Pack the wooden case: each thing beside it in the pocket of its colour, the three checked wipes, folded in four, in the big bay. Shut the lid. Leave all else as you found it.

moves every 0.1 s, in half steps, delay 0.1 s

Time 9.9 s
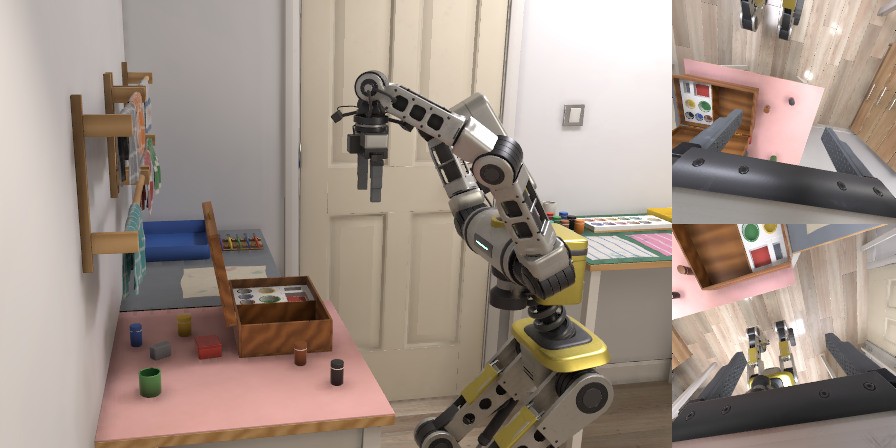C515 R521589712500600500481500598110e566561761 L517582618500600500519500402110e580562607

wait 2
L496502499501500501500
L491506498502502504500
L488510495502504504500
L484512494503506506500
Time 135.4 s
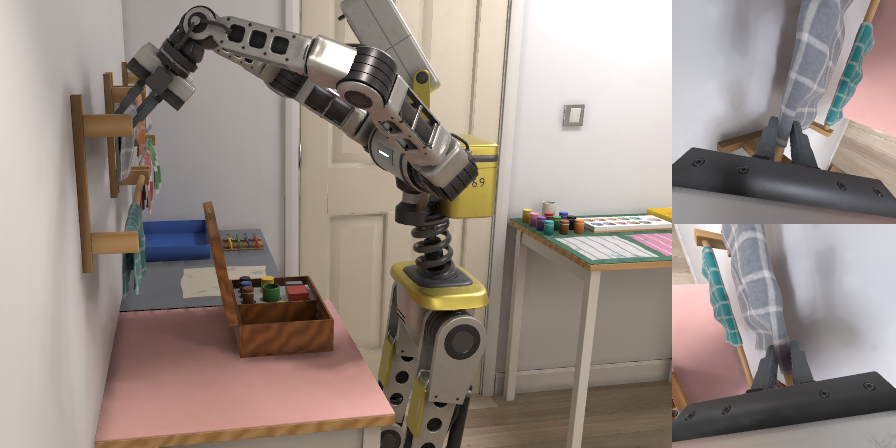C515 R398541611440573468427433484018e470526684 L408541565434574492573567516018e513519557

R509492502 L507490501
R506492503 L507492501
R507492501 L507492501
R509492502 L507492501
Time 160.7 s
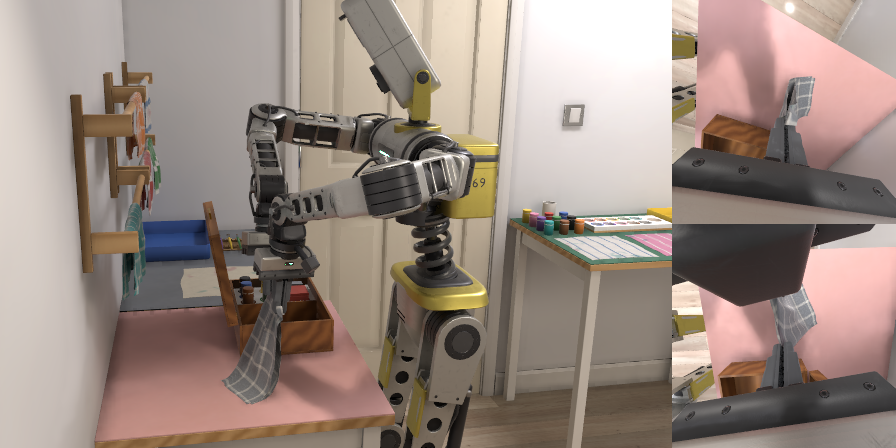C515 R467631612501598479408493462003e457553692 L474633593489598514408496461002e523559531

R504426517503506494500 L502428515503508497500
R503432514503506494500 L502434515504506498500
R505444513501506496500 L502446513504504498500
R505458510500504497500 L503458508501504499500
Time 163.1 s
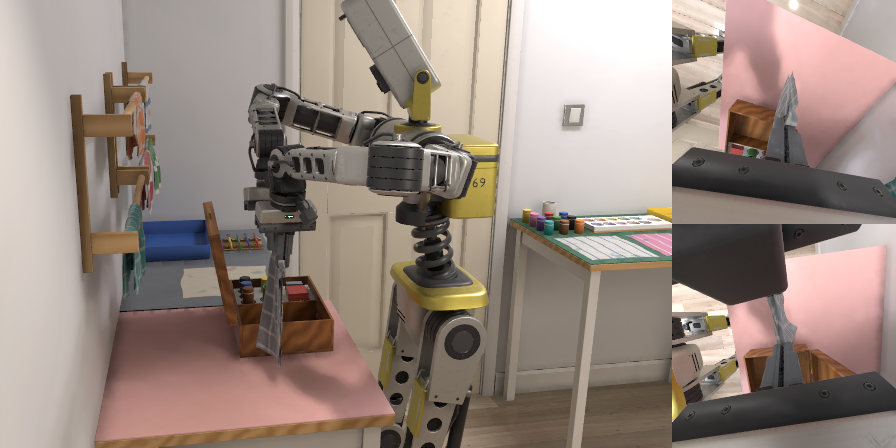C515 R469612616505598480406498467003e458545698 L475614597492598517406498466002e524552532

hold
R499490507 L497490506500502500500
R498482514500502500500 L496480513
R495472520501504501500 L497472521500504500500
R496466526501504501500 L496466526500506500500e482478514
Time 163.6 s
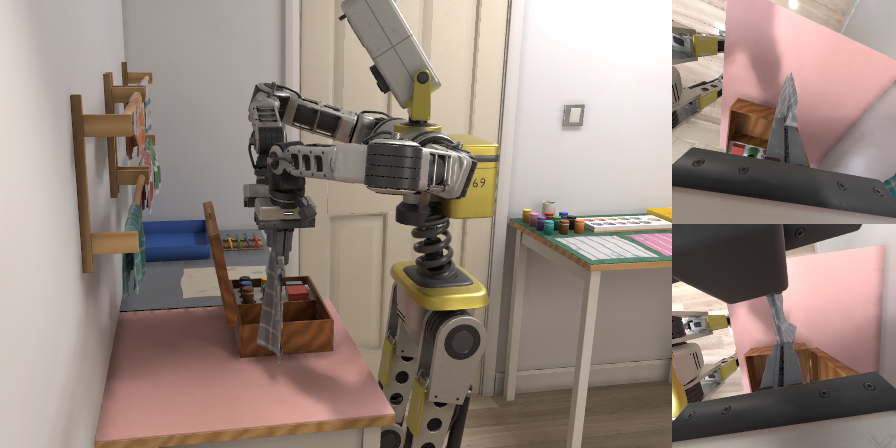C515 R468609618504598480405498468003e459543701 L474611599492598518405498468002e522551533

R494464533501504501500 L493464531499506501500e478472518
R493466537501504501500e507476539 L490464537500504503500e474474522
R491472543500504500500e508480542 L491470543500504503500
R491480549500504500500 L492480547499504501500
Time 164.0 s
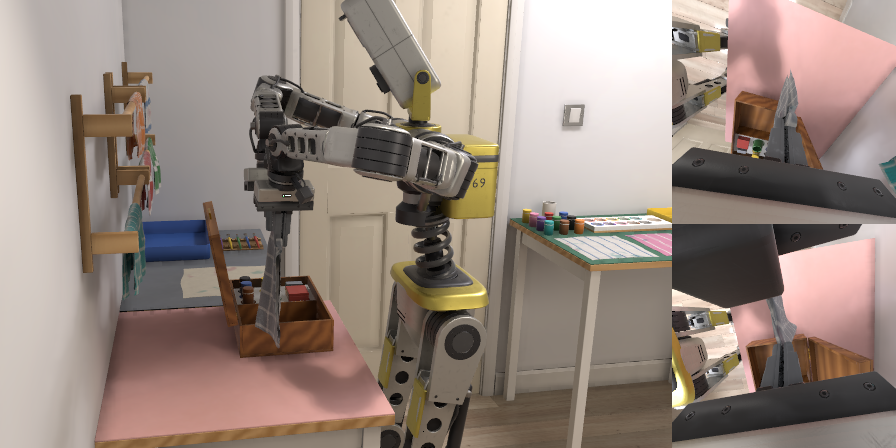C515 R467602626502598480404497471003e460538709 L473604606491598518404497471002e516545538

R492490553501504501500 L490488553500504500500
R490494556 L488494554
R490498556 L490498556500502500500
R490500559500502500500 L488498557500502503500
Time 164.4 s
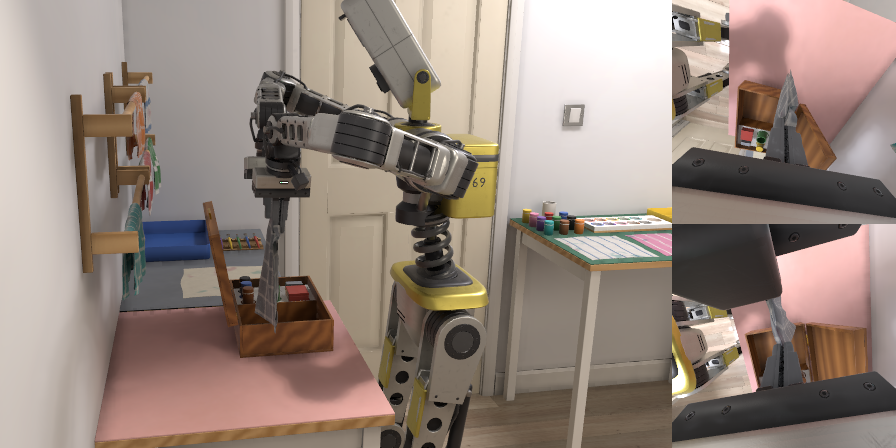C515 R465599637501598480404496473003e461538721 L471602618492598517404497473002e507542546

R490500559500504500500e515502560 L490498559500504503500e462486544
R490498559 L490500559e464486546
R491498557501502501500 L488500557500502500500e465490547
R491500557501502501500 L487500556e468494547
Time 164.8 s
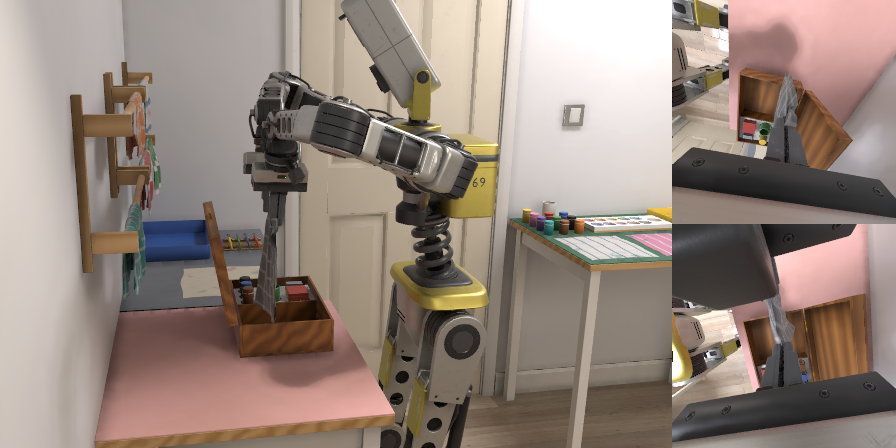C515 R463599650501598480403496475003e465540734 L468601631491598517403495475002e499540556

R490502556 L488502554500502500500e471496544
R490506553500502500500 L491504551500504503500e474496544
R491512546500504503500 L492512544
R493520537499502504500 L492520536499502504500
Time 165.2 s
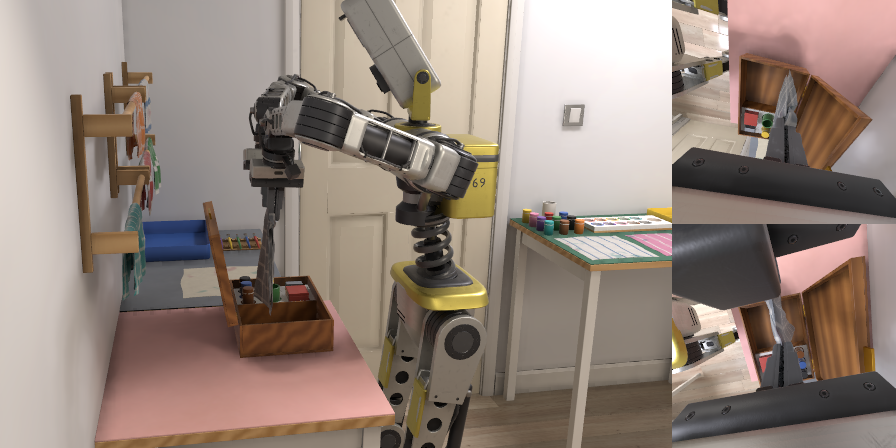C515 R461600662500598480403495476003e470543746 L466602643490598517403494477002e493539566

R494528527499502504500 L493528526499500504500
R495536520500500506500 L494534519500500506500
R496540513500500506500 L496540513500500506500
R499542507499500504500 L499544507497500506500
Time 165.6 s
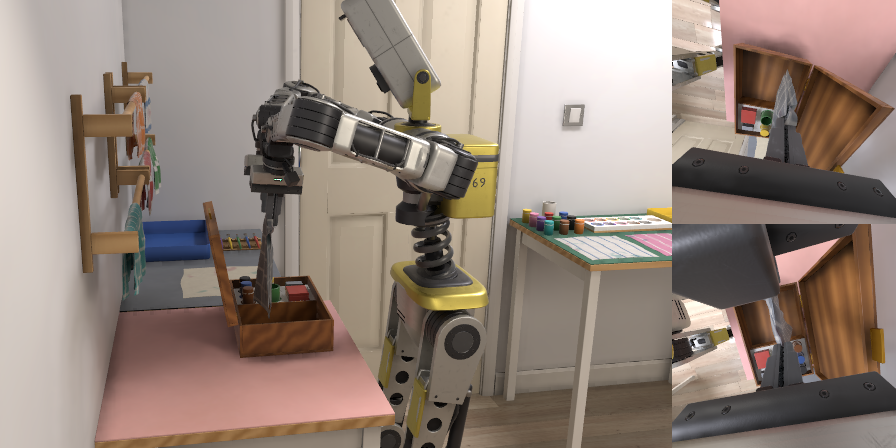C515 R460607668496598479403491477003e472547750 L464609648487598517403491478002e490542571

R502544504499500504500 L502544504499500504500
R502544504499500504500 L503542503499500504500e493512507
R504542501499500504500 L504542501e493510507
R507540501 L509540502500500503500
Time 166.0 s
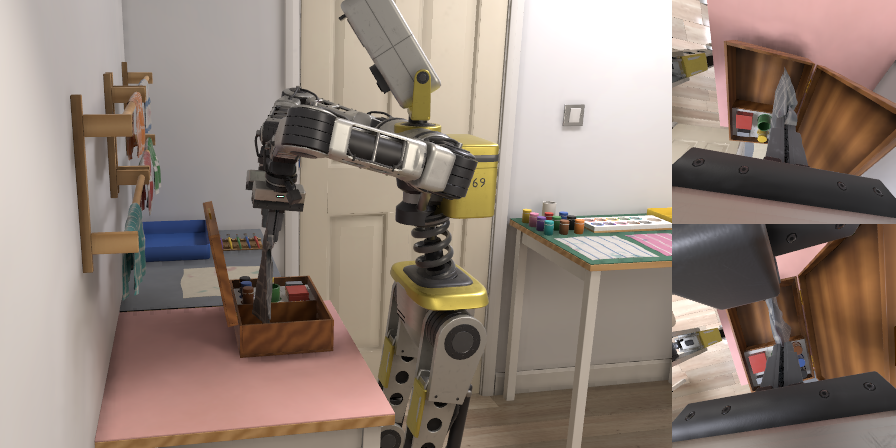C515 R460616669493597478403488477003e471552751 L465618649484597516403488478002e488545573

R511536502 L514536502
R517532505501500501500 L519532503
R522528506e499506499 L521528503
R524528506e500504503 L523526505
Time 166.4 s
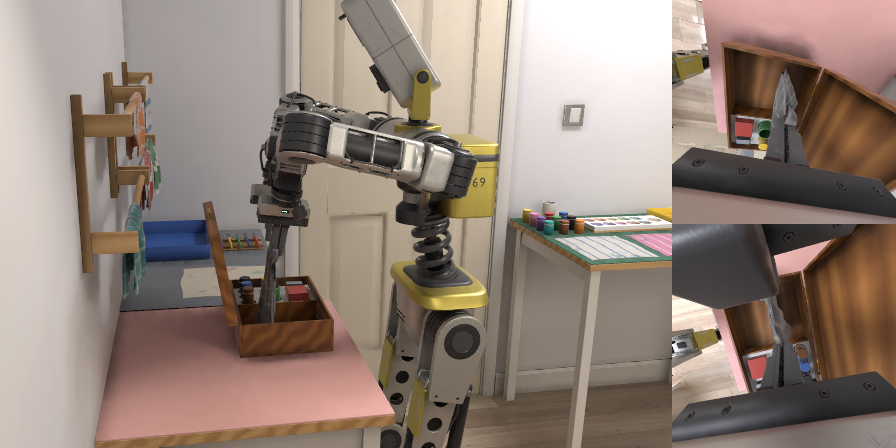C515 R463624669491597479404486477003e471554751 L468626650483597516403487477002e487548574

R524526506 L524528506
R526528507 L526530507
R526530507500502497500 L526528507
R526532507 L526530504500500497500
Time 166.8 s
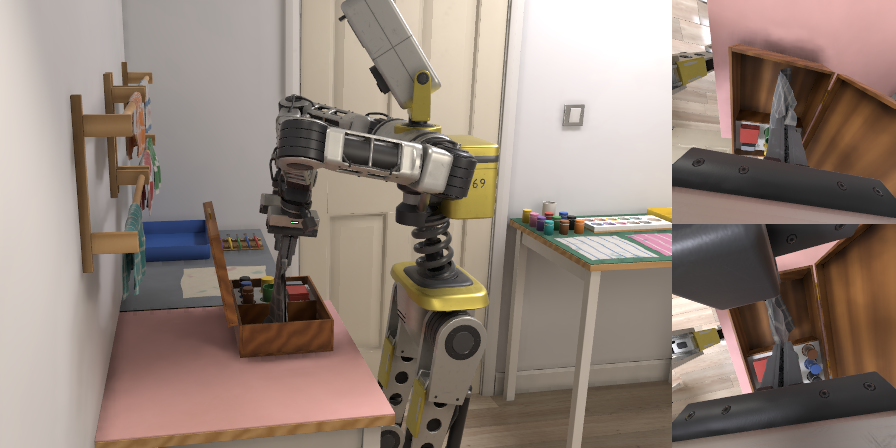C515 R469630671492597479404487477003e471557752 L474632651483597516403487478002e485551576

R524532506501500499500 L526532504e493512510
R524532506 L524532506500502497500
R524532506500500497500 L524532506
R524532506 L524532506500500497500
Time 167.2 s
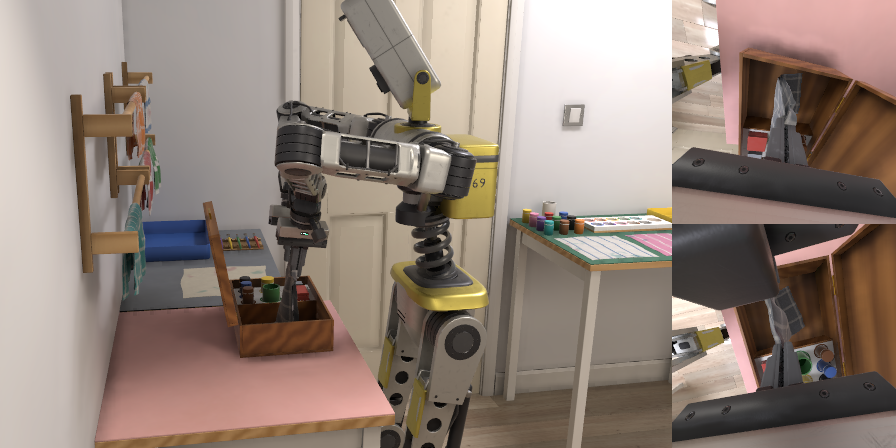C515 R474637672493597479403488477003e470561751 L479639652485598516403489478002e484555579

R524532506501500496500 L524532506501500496500
R524530506503500494500 L523532505501500496500
R522530506503500494500 L521530503501500496500
R520532505503500494500 L520530505503500494500
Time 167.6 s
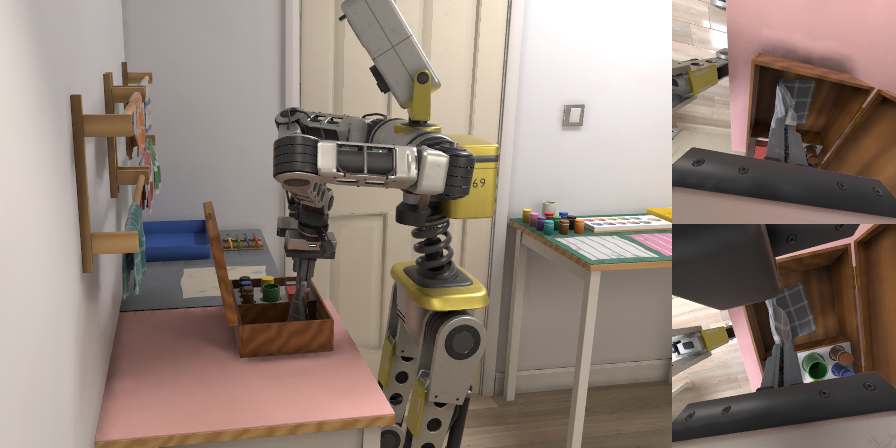C515 R480644673496598480403492477003e469565750 L484646653488598517403492478002e483560581

R519530503501500493500 L520530505501500493500
R517528505501500493500 L519528503501500493500
R514524505501500496500 L514524502501500496500
R510518504501500496500 L510518501501500496500
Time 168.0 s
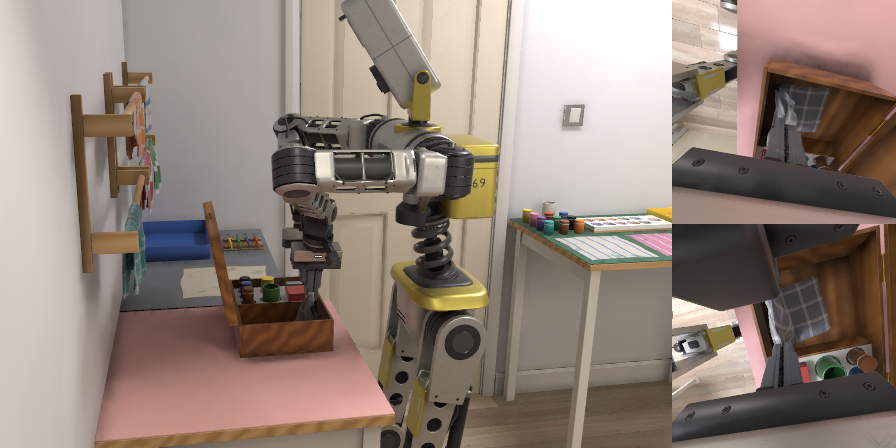C515 R484651674501598481403497477003e469569750 L488653654492598518403496478002e482566581

R506510503 L507510501
R504506501 L504504501
L501502501
hold
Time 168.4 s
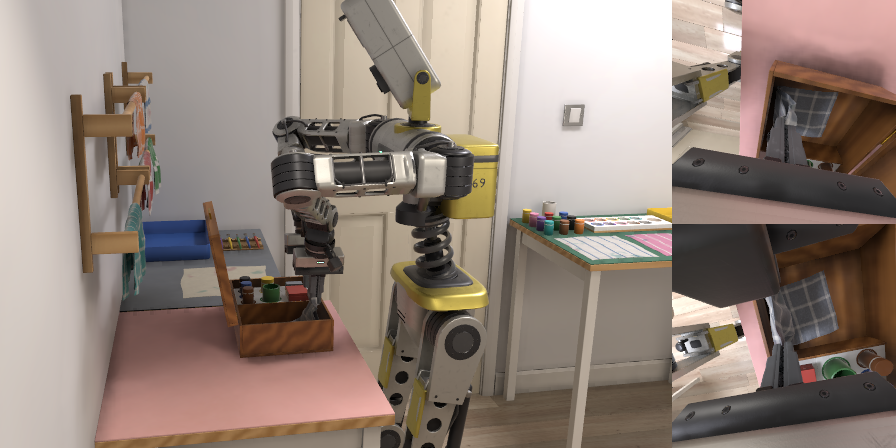C515 R485653674503598481403498477003e469570749 L490655655494598518403498478002e482567582

hold
hold
R496504499501500499500e494494492 L496504499500500497500
R489508498501502496500 L491508498501500496500
R484514496501502493500 L487512496501500493500
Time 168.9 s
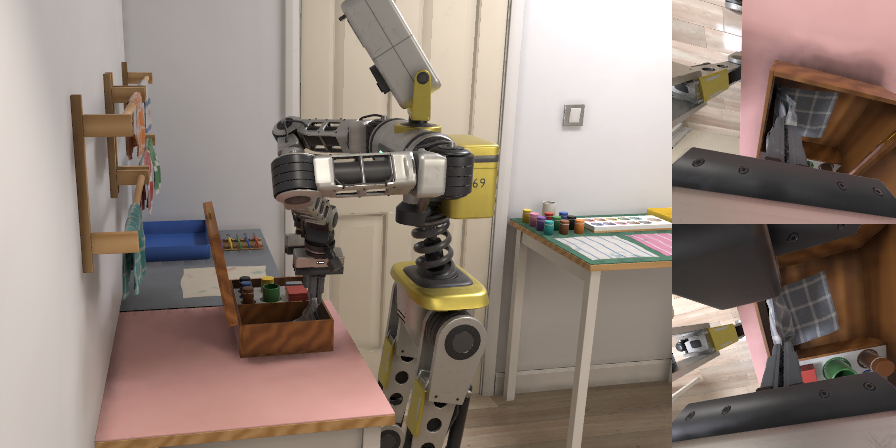C515 R484654674504598481403499477003e468570748 L489655655495598518403499478002e482568581

R481516494501500493500 L486516495502500491500e501502496
R477520495501500493500 L481520494502500491500e501504496
R474524493502500491500 L478522494501500493500e502514491
R473526494502500491500 L477524495501500493500e503520494
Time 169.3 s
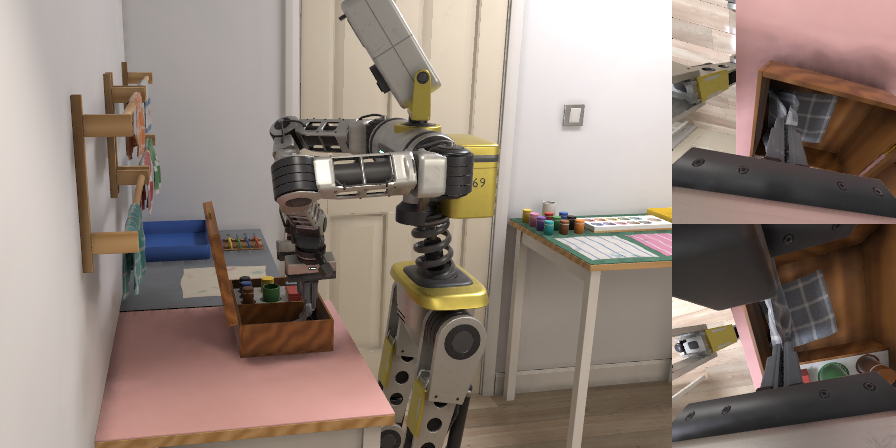C515 R480658673509598482403505478003e466570745 L485659654501598520403505478002e483570580

R473526494501500493500 L477524495501500493500
R474528496503500494500 L477524495501500493500
R474528493503500494500 L477524493501500493500
R473528494503500494500 L477526493503500494500
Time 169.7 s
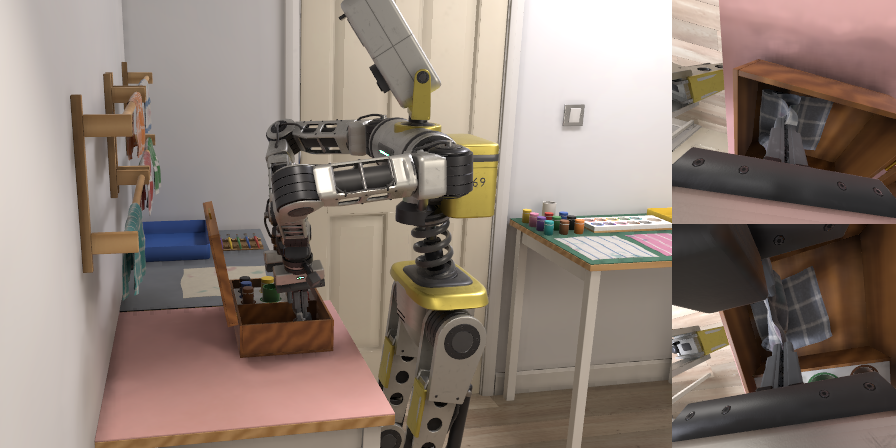C515 R474664672515598484403511477003e464573741 L480665653507598521403511478002e483574580

R474526496501500493500 L478524494503500494500
R477524495501500493500 L478522494501500493500
R476522494501500496500 L478520494501500493500
R477518495501502496500 L480518495501500496500
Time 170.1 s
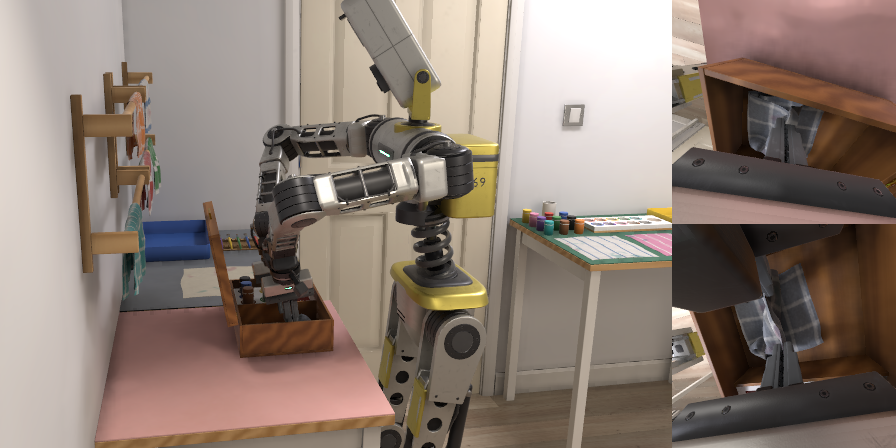C515 R469669670520597485404516477003e462576738 L475670651512597522404517478002e484579579

R480516495501502496500 L483518495501500496500
R481514497501500496500 L484516496501500496500
R481514497 L484512496501500496500
R486510498501500499500 L489508498
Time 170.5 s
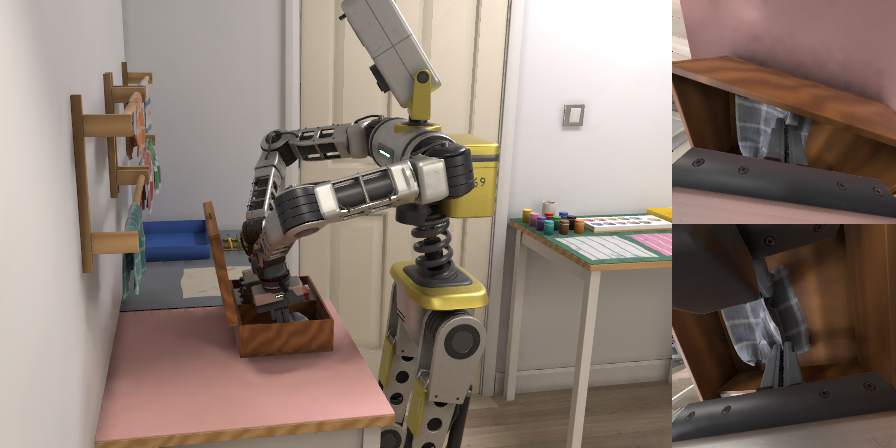C515 R464673669523596485404520478003e462578735 L472674650515596523405520478002e485583580

R490506499501500499500 L493506499
R494504500501500499500 L496504499
hold
hold
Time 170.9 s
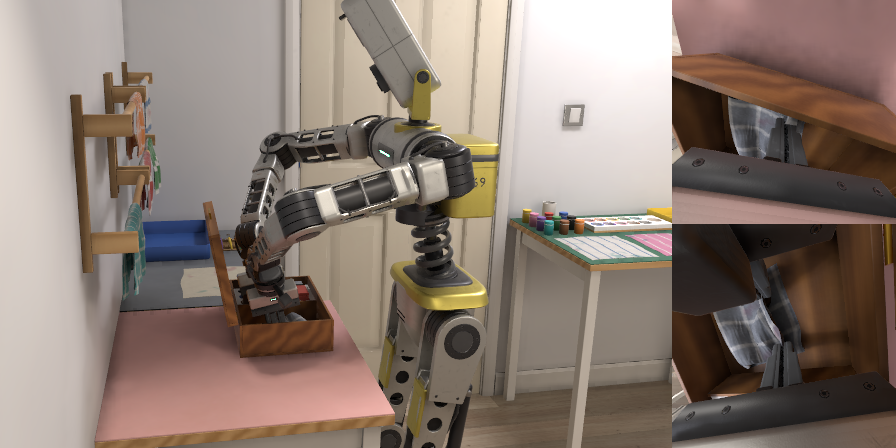C515 R462674669524596486405521478003e461579734 L470675650515596523405521478002e485584580

L500500500499500499500
hold
hold
hold
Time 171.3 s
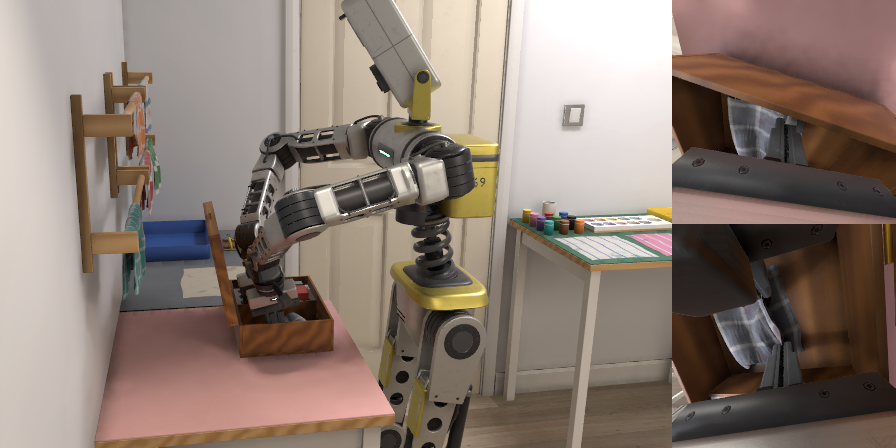C515 R462674669524596486405521478003e461579734 L470675650516596523405521478002e485584581

R500500500500500500521 L499500499500500500521
R500498500500500500527 L499498499500500500527
R499496499 L499496499
R499494499500500500505 L499494499501500501505
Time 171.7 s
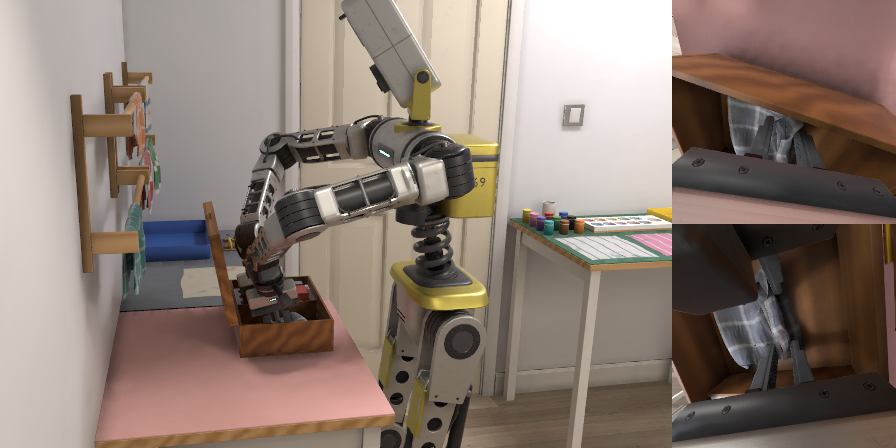C515 R462674669524596486405521478030e461579734 L470675650516596523405521478029e485584581

R497492500 L496492499
R496486499501500501503 L496486499500500500504
R496480499500500503500 L496480499499500501500
R496474499499500504504 L496474499499500504503e494474497
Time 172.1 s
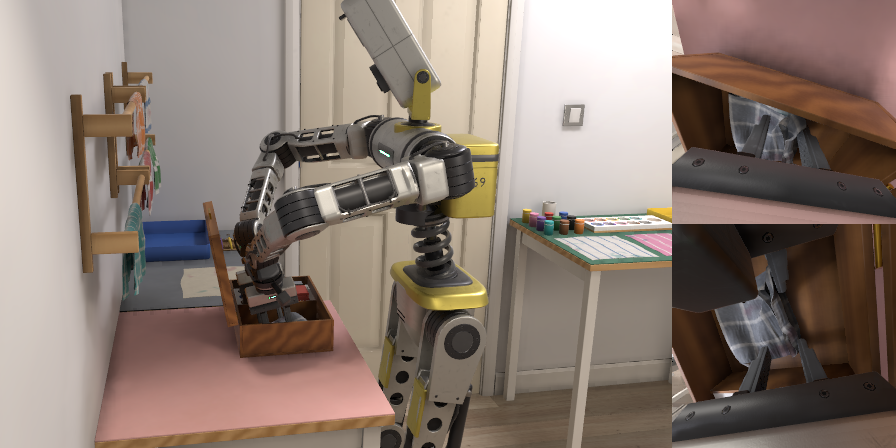C515 R462671669524596486405520478038e461577735 L469672650515596523405521478038e485582580

R497468500499500504500e499476507 L497468497499500504500e495468493
R499464499499500504500 L498464496499500504500e498468487
R503458500499500507500 L500456494499500507500e499462483
R506450503499500510500 L503448494499500510500e499454483
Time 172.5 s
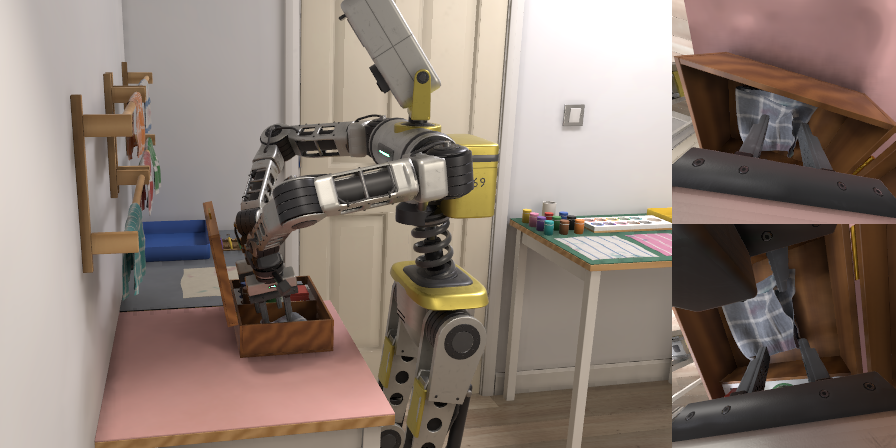C515 R461664669520597485404516478042e462572737 L468665649512597522404517478041e484575577

R510442504498500511500 L505442491498500511500
R513440504496500513500 L507438490496500513500
R513442504496500513500 L508440491496500513500
R510446504498500511500 L508444491498500511500
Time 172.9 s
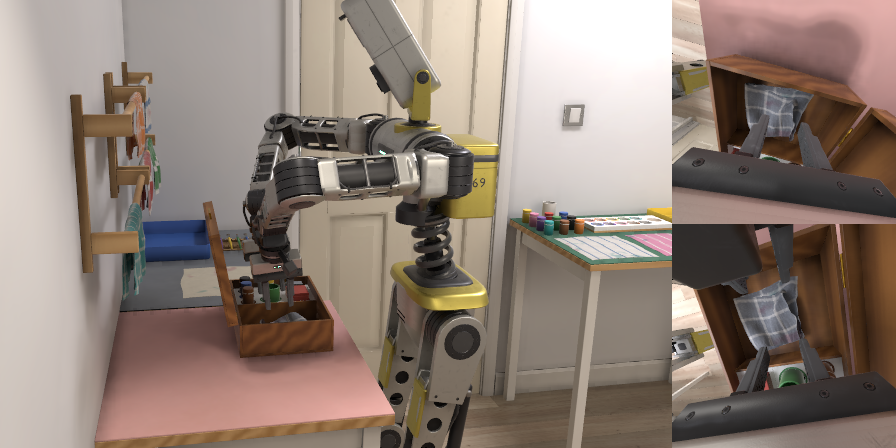C515 R463651669511598483403507478042e465564744 L470652647502598521403507477041e485563573

R507458504498500509500 L505456491498500509500
R504472501497500506500 L504470493497500506500
R504484501 L503484497
L500494500499500501500
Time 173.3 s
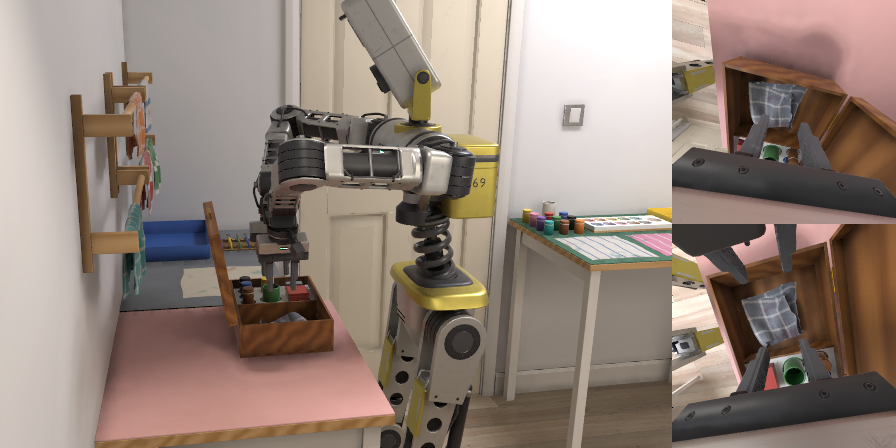C515 R465643670505598481402500478042e467561747 L471643645496598519403501477041e486558571

hold
R500500500 L500500500
hold
hold
L493516499496500502492e495496514
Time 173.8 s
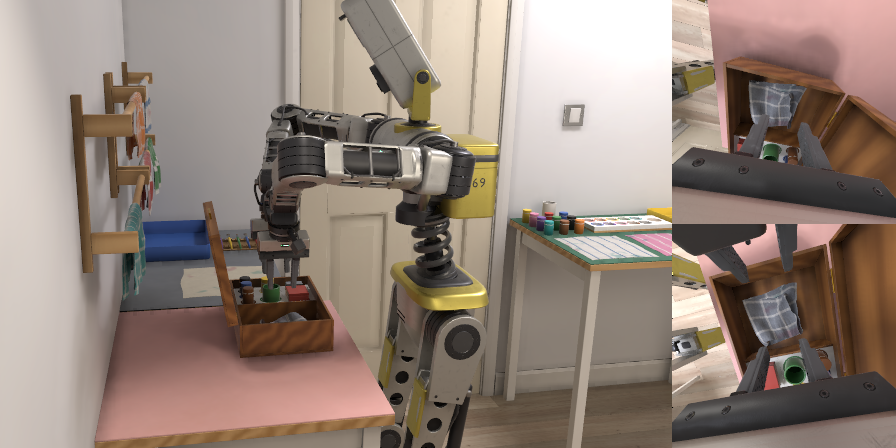C515 R465643670505598482402501478042e467561747 L471643645496598519403500477041e486557571

Re498492496 L483534498490500505478e489506530
L474548496486500509500
L470556494484498512488
L469562493481498512500
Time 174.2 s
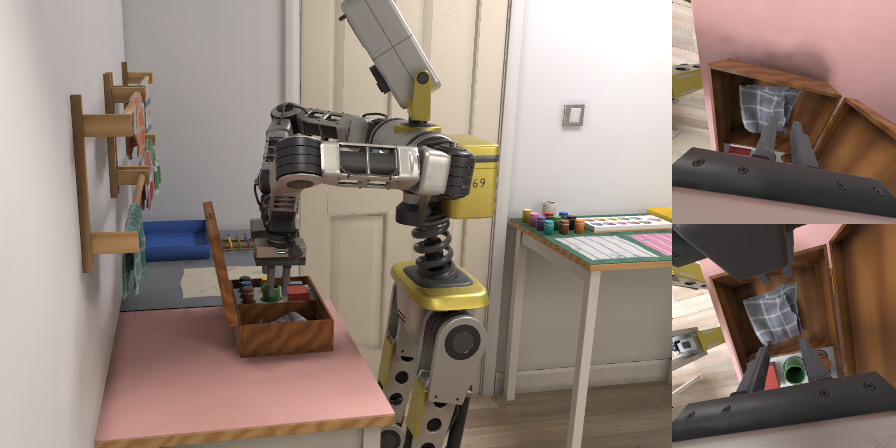C515 R465643670505598482402501478042e467560746 L467651645491599511403494477007e483561579

L470560494482498511495
L476556497486500509500
L484554496492500506500
L490552496
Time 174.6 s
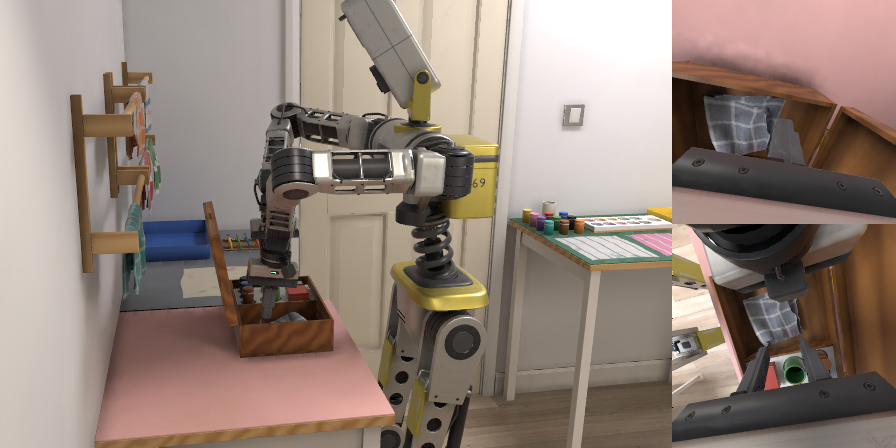C515 R465643670505598482402501478042e467560746 L461664644484599499404484478000e481569587

L493548499499500501500
L496542499e504542501
L497536500e507542495
L499526499e504528501
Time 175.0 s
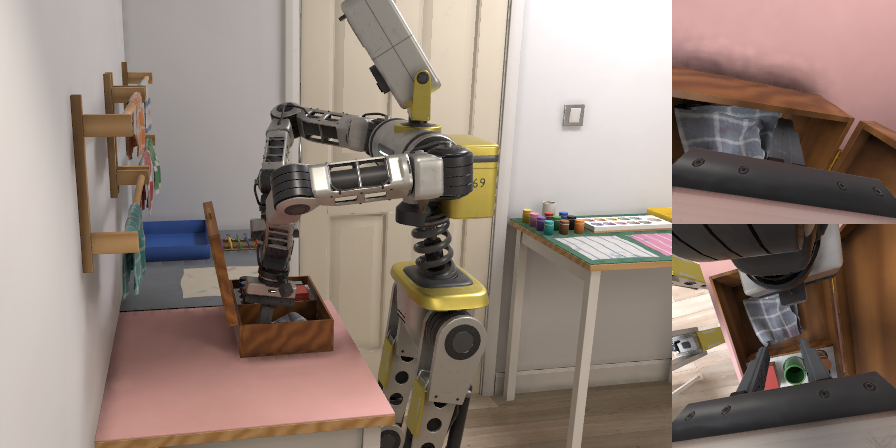C515 R465643670505598482403501478042e467560746 L459674643483599498404483478000e482577588

L499518499e502512504
L500512500
L501510501
L503506500
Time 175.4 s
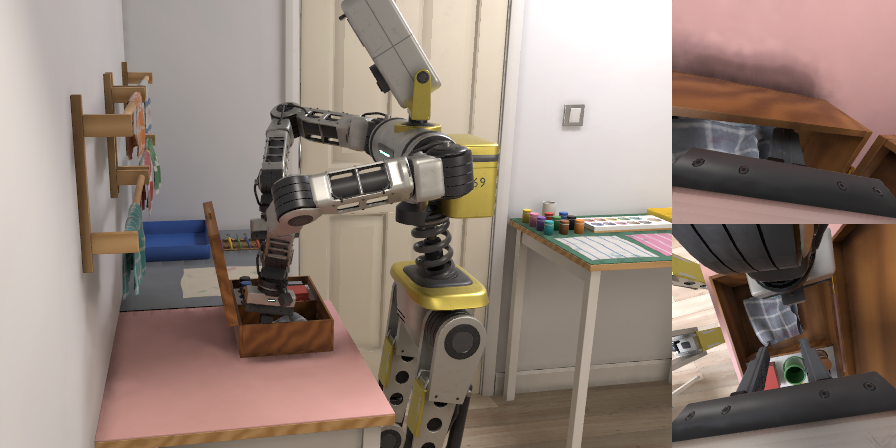C515 R465643670505598482402501478042e467560746 L459678643483599498404483478000e482580589

L504504501
L509504502
L516504504
L519502503
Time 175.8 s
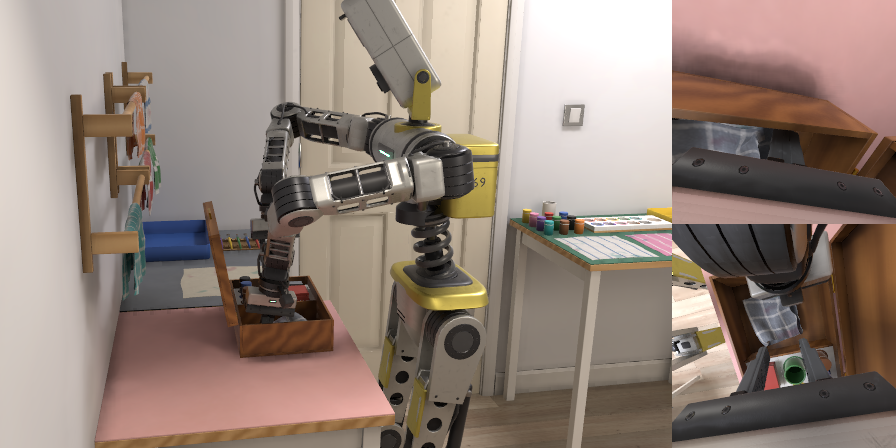C515 R465643670505598482403501478042e467560746 L460678644482598498404482478000e482580589

L519502503
L514502502
L511500502
L509490502
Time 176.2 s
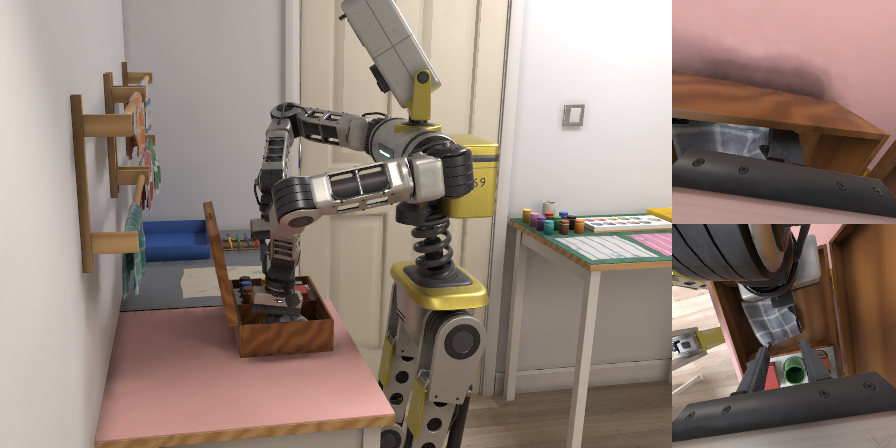C515 R465643670505598482403501478042e467560746 L463678644483598498404483478000e482580589

L503480503
L502470504
L503464506
L505460507
